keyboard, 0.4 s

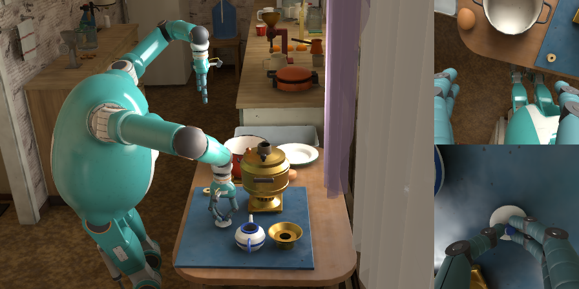R -36 1032 1589, -2 100 1, -95 -2 30, 4, tips 0 -10 145, 12 11 146, -12 12 146. L -97 734 2032, 1 100 0, 11 0 -99, 126, tips 0 75 145, 12 -74 147, -12 -74 147. Camera 1085, -2 43 90, 100 6 0

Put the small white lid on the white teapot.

R> d12 r54 s15 e5 j1 x4
